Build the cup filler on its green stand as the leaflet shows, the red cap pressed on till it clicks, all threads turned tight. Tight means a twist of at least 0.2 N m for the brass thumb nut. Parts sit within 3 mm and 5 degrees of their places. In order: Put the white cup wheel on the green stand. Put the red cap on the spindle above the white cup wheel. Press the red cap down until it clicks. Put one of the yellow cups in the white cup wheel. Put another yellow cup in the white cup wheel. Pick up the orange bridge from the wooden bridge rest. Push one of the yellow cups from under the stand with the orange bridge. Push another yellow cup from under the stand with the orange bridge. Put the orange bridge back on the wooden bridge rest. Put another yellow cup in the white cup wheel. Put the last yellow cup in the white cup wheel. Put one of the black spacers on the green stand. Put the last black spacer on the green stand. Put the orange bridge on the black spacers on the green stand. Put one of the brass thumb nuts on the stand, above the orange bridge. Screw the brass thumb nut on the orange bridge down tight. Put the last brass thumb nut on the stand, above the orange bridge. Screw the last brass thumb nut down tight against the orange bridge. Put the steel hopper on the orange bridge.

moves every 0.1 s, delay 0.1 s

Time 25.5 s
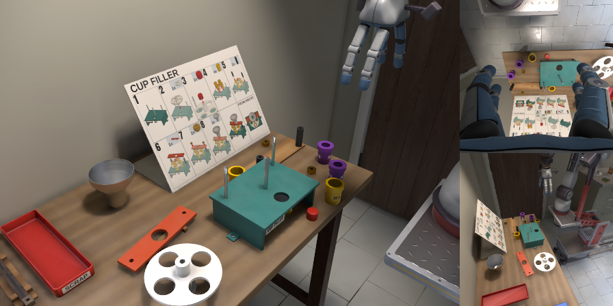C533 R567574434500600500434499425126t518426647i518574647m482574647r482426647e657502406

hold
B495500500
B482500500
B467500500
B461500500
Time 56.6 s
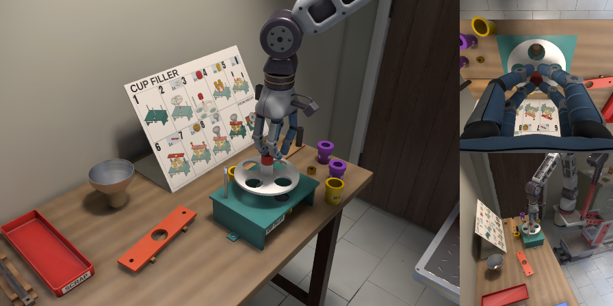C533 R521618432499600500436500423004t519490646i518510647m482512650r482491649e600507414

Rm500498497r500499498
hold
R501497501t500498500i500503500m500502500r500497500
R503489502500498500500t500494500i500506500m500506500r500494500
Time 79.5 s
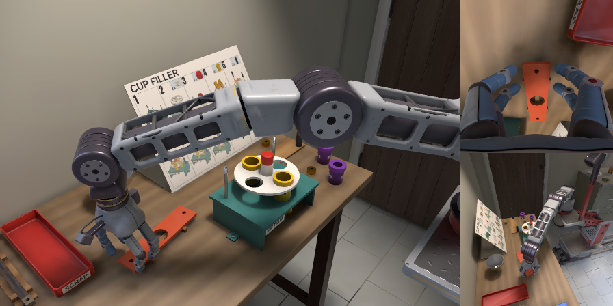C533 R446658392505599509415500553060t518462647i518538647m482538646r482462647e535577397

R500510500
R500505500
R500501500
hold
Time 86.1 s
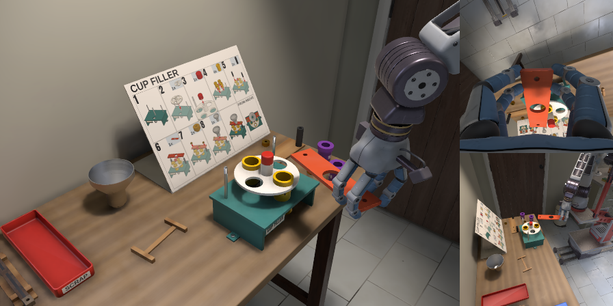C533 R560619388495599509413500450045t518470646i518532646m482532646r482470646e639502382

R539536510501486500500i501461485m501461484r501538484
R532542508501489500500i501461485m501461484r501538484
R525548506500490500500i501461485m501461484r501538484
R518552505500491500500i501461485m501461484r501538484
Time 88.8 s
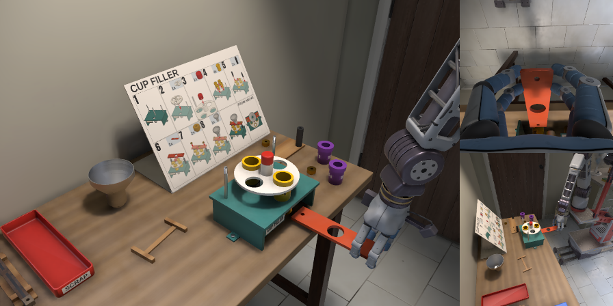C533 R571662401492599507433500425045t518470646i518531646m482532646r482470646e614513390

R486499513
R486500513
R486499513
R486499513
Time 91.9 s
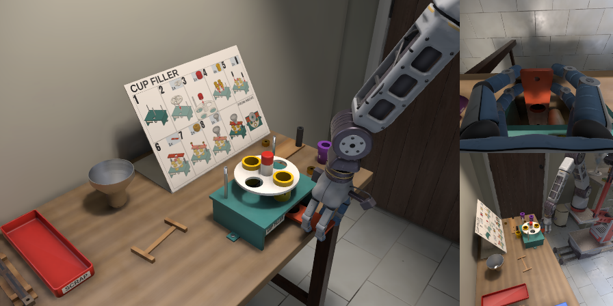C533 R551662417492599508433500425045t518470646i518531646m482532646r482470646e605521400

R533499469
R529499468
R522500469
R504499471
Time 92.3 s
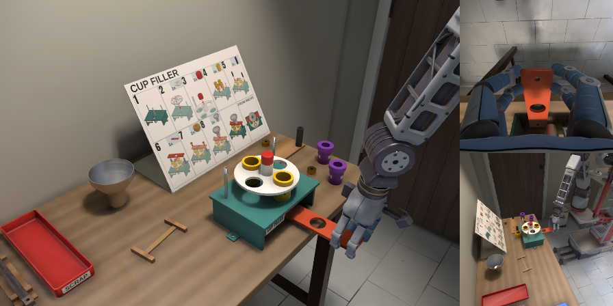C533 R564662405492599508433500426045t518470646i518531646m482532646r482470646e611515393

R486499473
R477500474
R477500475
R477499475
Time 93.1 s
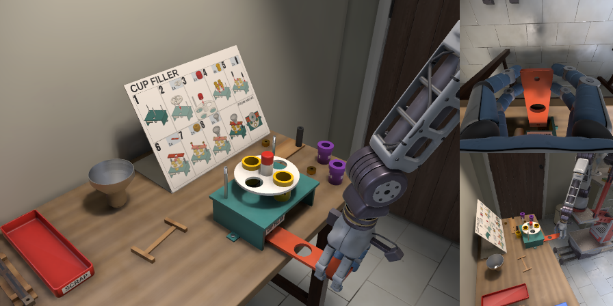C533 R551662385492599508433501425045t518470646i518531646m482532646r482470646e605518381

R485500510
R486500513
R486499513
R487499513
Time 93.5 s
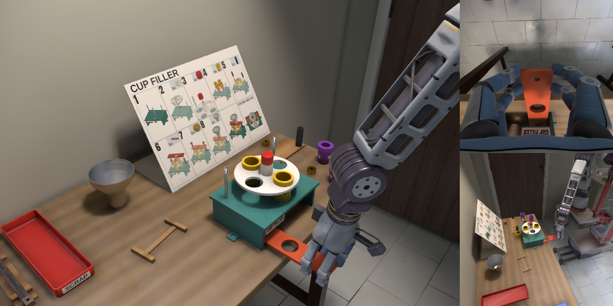C533 R544662389492599507433500425045t518470646i518531646m482532646r482470646e602521383

R487499513
R487500512
R486499512
R486499512
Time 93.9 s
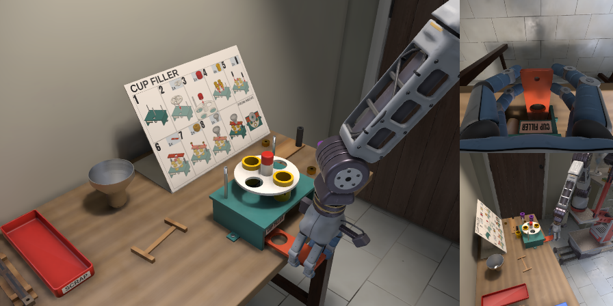C533 R539662394492599507433500425045t518470646i518531646m482532646r482470646e600523386

R486499512
R486500512
R487500513
R487499513
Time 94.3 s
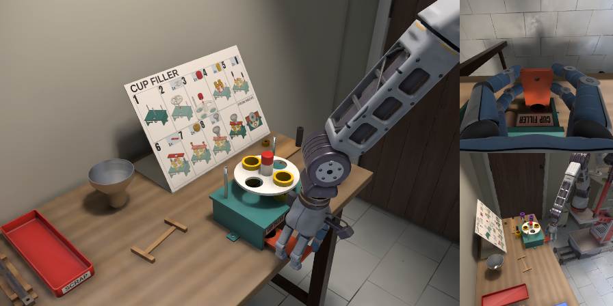C533 R533662399492599507433500425045t518470646i518531646m482532646r482470646e597525389

R486499512
R487499511
R489499510501501501500
R493500506
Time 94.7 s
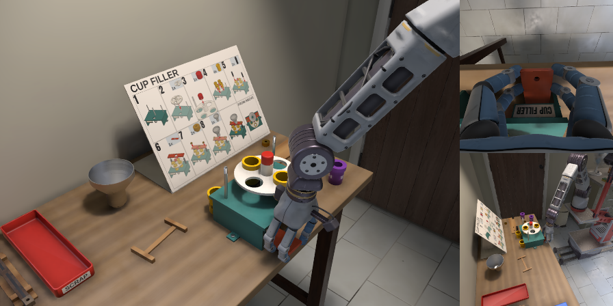C533 R528662404492599507433500426045t518470646i518531646m482532646r482470646e594528391

R498500502
hold
hold
R508499493
R517499485
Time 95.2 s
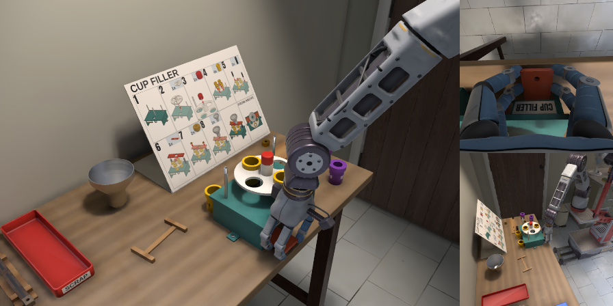C533 R526662405492599508433500426045t518470646i518531646m482532646r482470646e594529392

R528499474
R535500468
R540499464
R541499464
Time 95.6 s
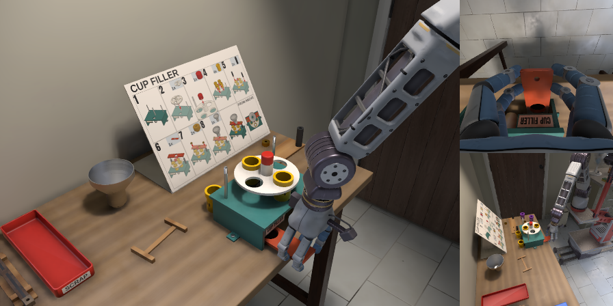C533 R537662396491599508433500426045t518470646i518531646m482532646r482470646e598524387

R540499463
R539499464
R535499469
R528499473
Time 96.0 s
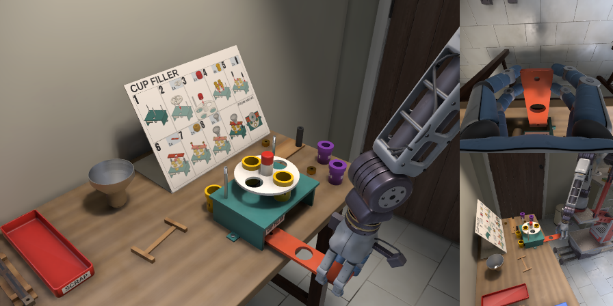C533 R554662381491599508433500426045t518470646i518531646m482532646r482470646e606518378

R515499474500501500500
R502498472500502500500
R482497470500504500500
R465495468500506501500
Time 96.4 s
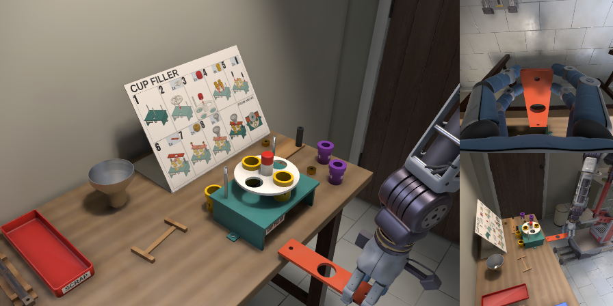C533 R561662369491599508432500427045t518470646i518531646m482532646r482470646e610516372

R456495467501507501500
R454494467501508501500
R452495470501508501500
R451495474501509501500
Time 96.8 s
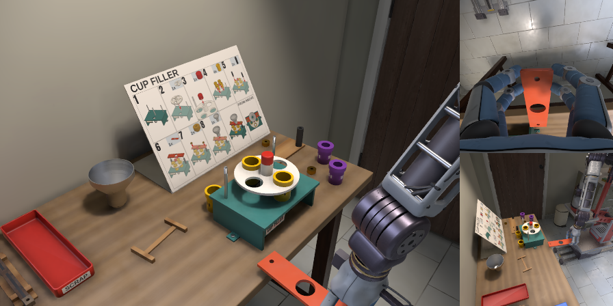C533 R545660356492599510425501434045t518470646i518531646m482532646r482470646e604521364

R449496481501516501500
R446497489500526502500
R444498499500535502500
R444499507500540501500
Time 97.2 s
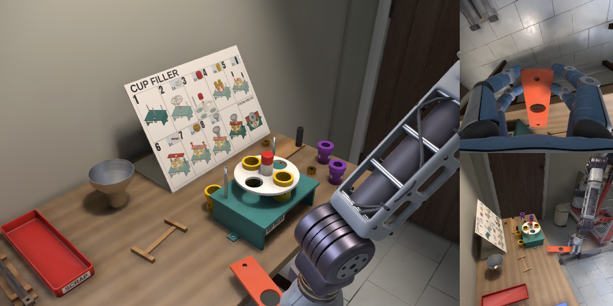C533 R524658347494599512411501454045t518470646i518531646m482532646r482470646e594531360

R445499513501542501500
R445500515501541501500
R446499516501540501500
R448500515500538501500
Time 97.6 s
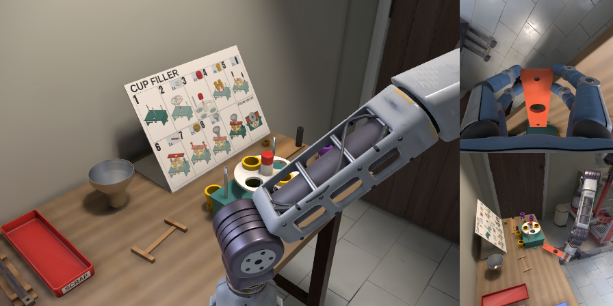C533 R502658351502599514401501510045t518470646i518531646m482532646r482470646e580548361

R459499512501531502500
R472500509501521502500
R485498504501511501500
hold
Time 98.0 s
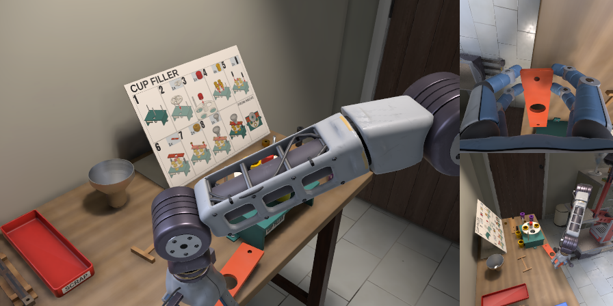C533 R485658356507599512415500552045t518470646i518531646m482532646r482470646e569567365

hold
hold
B501500500
B508500500
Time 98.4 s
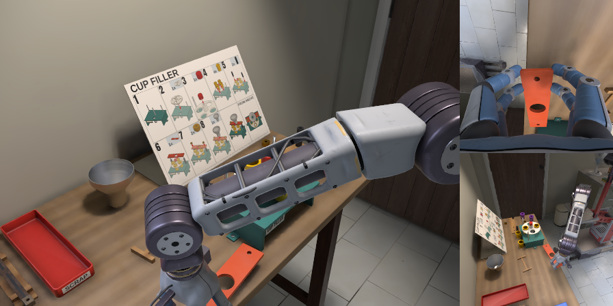C533 R483658356507599512417500555045t518470646i518531646m482532646r482470646e568570365

B521500500
B536500500
B548501500
R500500500500500499500 B557501500
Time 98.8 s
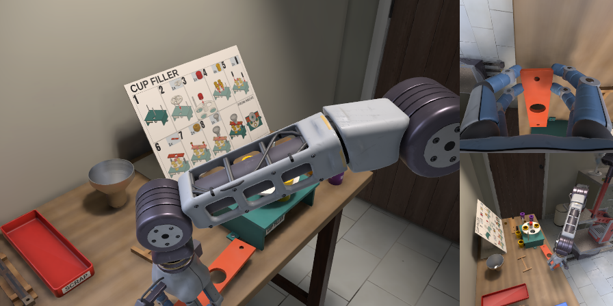C533 R478658361507599512417499555045t518470646i518531646m482532646r482470646e563570370

B562500500
B564500500
B560500500
B553500500
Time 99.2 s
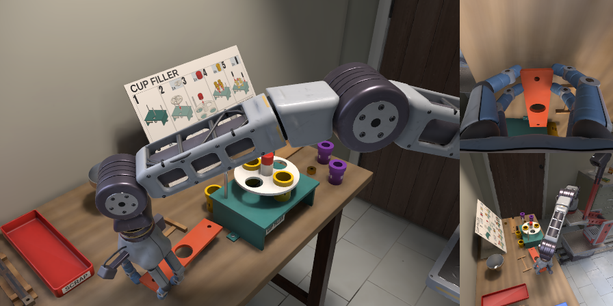C533 R459658378508599511417500555045t518470646i518531646m482532646r482470646e544570386

B543500500
B530500500
B515500500
hold
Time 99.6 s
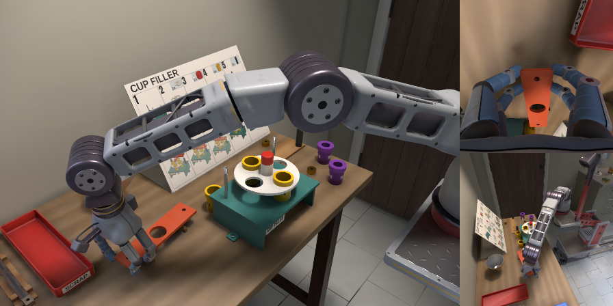C533 R445658390508599511417500555045t518470646i518531646m482532646r482470646e530570399

hold
hold
Rt501526491i499462485m499460483r499538484
hold
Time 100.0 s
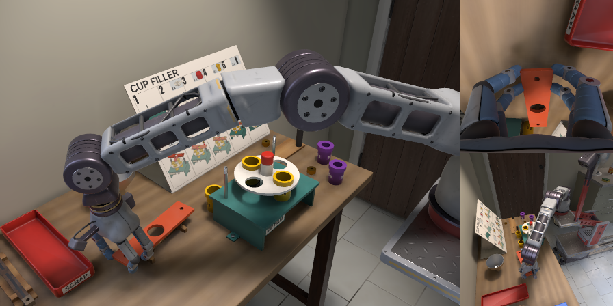C533 R445658391508599511417500555045t518470646i518531646m482531646r482470646e529570399

hold
R501503500
R502507500
R502508500501499500500
R502507500
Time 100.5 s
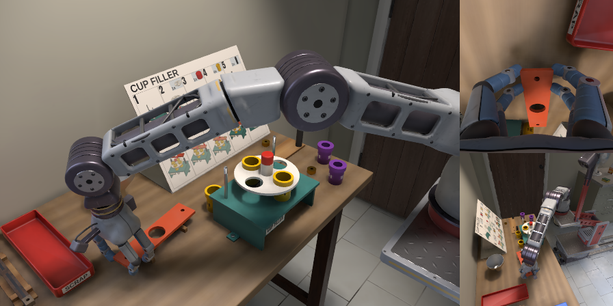C533 R445660391508599511417500555045t519470646i518532646m482531646r482470646e529570399

R501506500
R500505500
hold
R500500500500500500500
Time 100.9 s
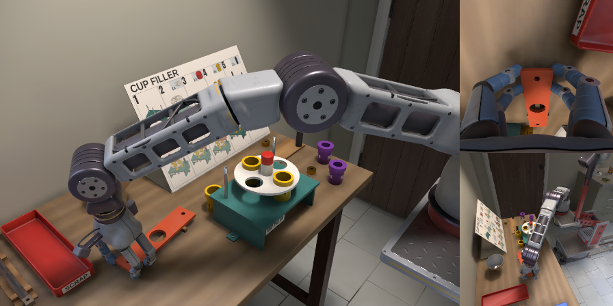C533 R445663391507599512416500555045t519470646i518532646m482531646r482470646e529571399

hold
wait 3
R501499500
hold
R501500499
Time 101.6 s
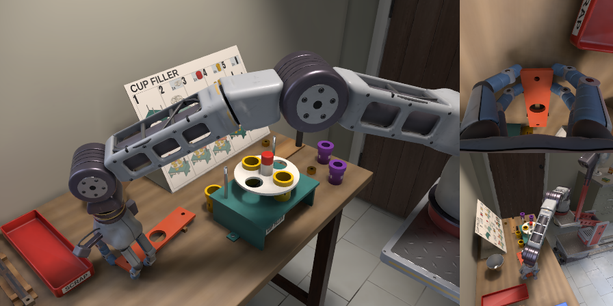C533 R445663391507599511416500555045t519470646i518532646m482531646r482470646e529570399

hold
hold
hold
R500500500500500500500t500514497i500479495m500478494r500521494
R500501500t500499500i500499500m500499500r500501500
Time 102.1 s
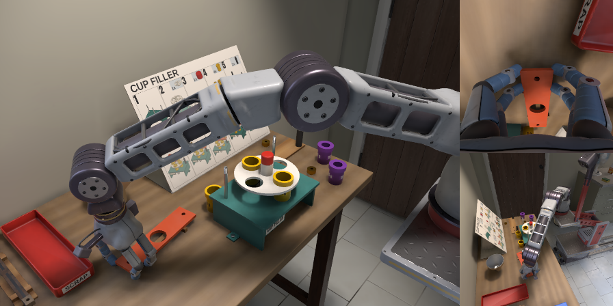C533 R445663391507599512416500555045t519470646i518532646m482531646r482470646e529570399

Ri500501500m500501500r500499500
hold
Rt500500499
Rt500499500i500501500m500501500r500499500
Rt500496500i500503500m500503500r500497500
Ri500503500m500504500r500496500
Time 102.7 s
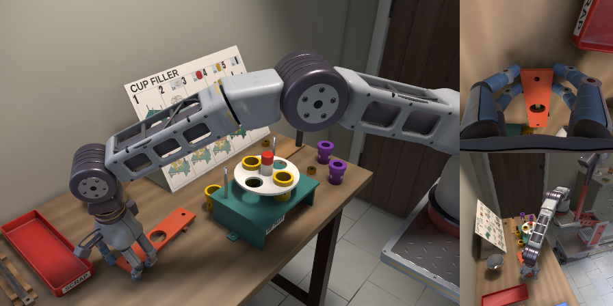C533 R445663391507599511416500555051t519467646i518534646m482534646r482468646e529570399

R500499500m500502500
R500497500i500501500
R500490500500502500500
R501482502500507500500
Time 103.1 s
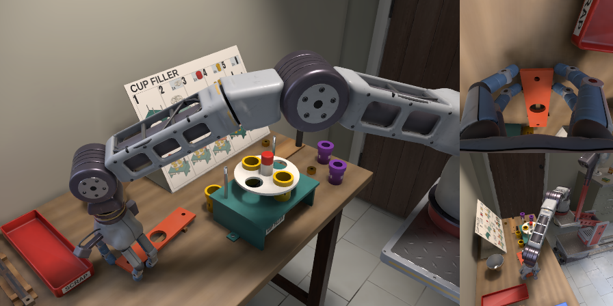C533 R445662391507599512416500555056t519464646i518537646m482537646r482464646e529570399

R505472507499520501500
R511466515498532502500
R520471527499538503500
R527483536500539503500
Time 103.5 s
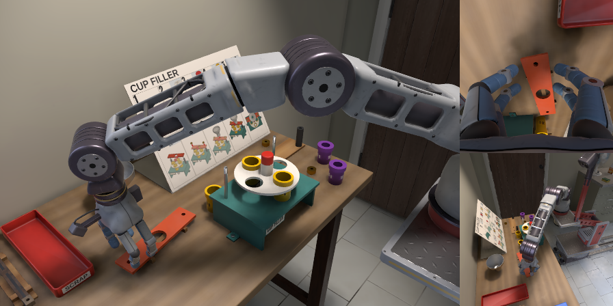C533 R448652393508599508433499574056t519464646i518537646m482537646r482464646e532562402

R532491541500538503500
R533494541500537504500
R533495542500536503500
R533496542500536503500
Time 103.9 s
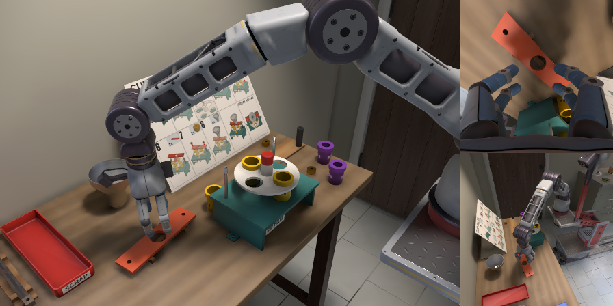C533 R459647409506600504482498598056t519464646i518537646m482537646r482464646e541544412

R532496543500536503500
R533495542500536503500
R532496541500535502500
R530496539500533502500
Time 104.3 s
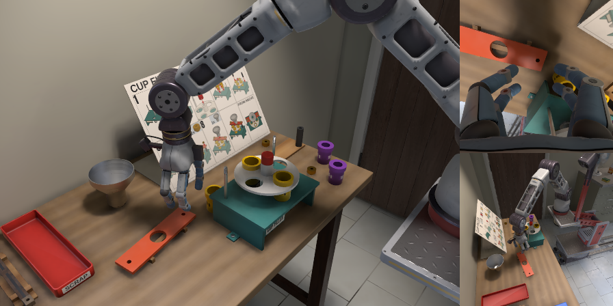C533 R473645427503600500533499594056t519464646i518537646m482537646r482464646e551532422

R523497531501526502500
R516497521501518501500
R508499509
R503500503500503500500
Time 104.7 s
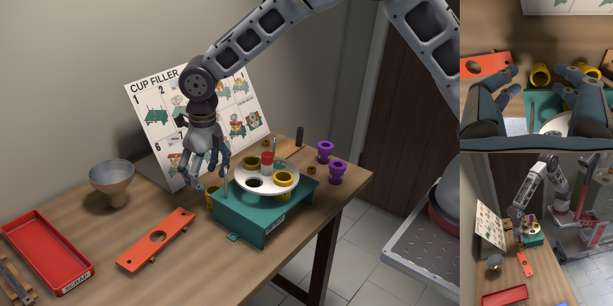C533 R482644440500600500566500575056t519464646i518537646m482537646r482464646e558526428

hold
hold
R500506499
R500513499
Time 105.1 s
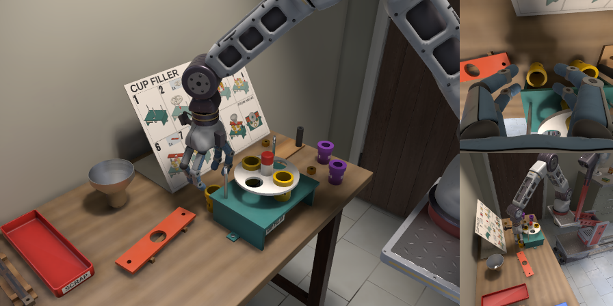C533 R483644441500600500568500573056t519464646i518537646m482537646r482464646e559525428

R500518499
R500517499
R500514500
R500510500
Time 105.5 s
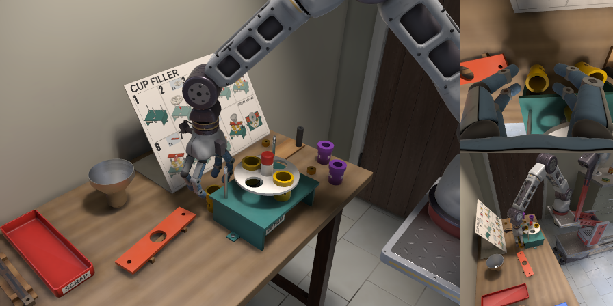C533 R483650441500600500568500573056t519464646i518537646m482537646r482464646e556528429

R500505500
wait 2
Rt500501500i500498500m500498500r500502500
Rt500505500i500495500m500495500r500505500
Rt500508500i500492500m500492500r500508500
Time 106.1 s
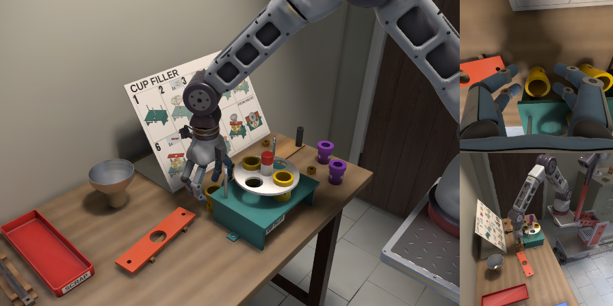C533 R483653441500600500568500573056t519464646i518536646m482537646r482464646e555529429

Rt500510500i500489500m500490500r500510500
Rt500502500i500495500m500496500r500505500
Rt500507498i500488497m500488497r500512497
Rt500512497i500482494m500479494r500520494
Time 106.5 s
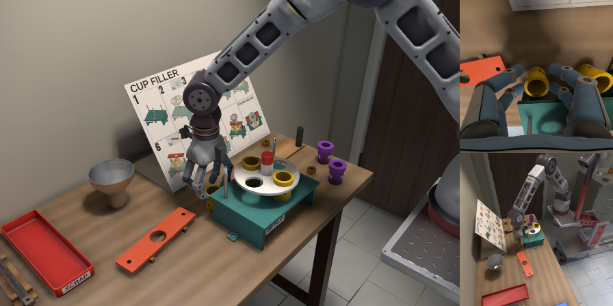C533 R483653441500600500568500573037t519473646i518527646m482529647r482471647e555529429

Rt500515495i500479492m500475491r500525491
Rt500510497i500486495m500476492r500524492
Rt500492504i500513506m500497501r500503501
R499500501i500517507m500496501
